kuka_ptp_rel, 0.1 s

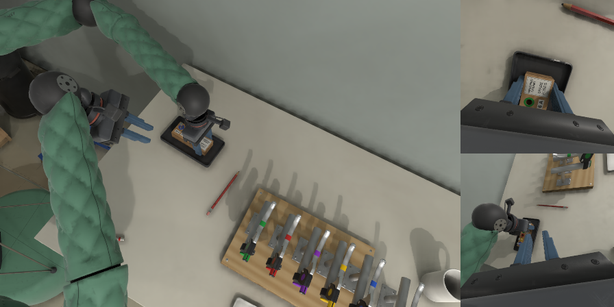R joints 101 46 -76 132 -115 108 -70, 655 -165 238, 67 -20 -72, -46 -86 -20, 22. L joints 91 17 -88 89 87 -82 18, 824 -126 19, 11 -15 -98, -80 -60 0, 50. Torso joints 454. Camera 641 -571 876, 26 40 -88, 92 -37 10

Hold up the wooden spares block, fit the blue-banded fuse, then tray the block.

L: GRIP(63.6)
